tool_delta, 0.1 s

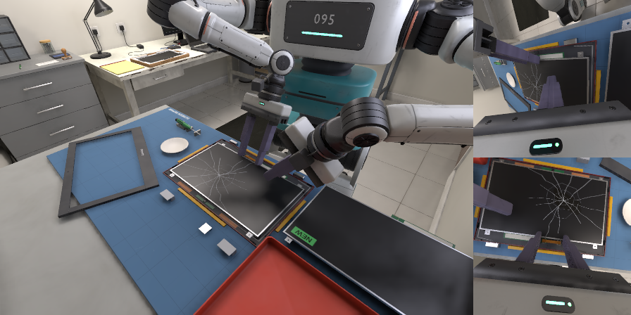R 30 414 544, -29 91 -31, -73 0 69, 54. L 74 387 433, -45 78 43, 57 62 -54, 0. Base. Camera 443, -1 61 79, 100 2 0

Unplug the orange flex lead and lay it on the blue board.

R499500501500500500487 L506513518503501500500 B500500500
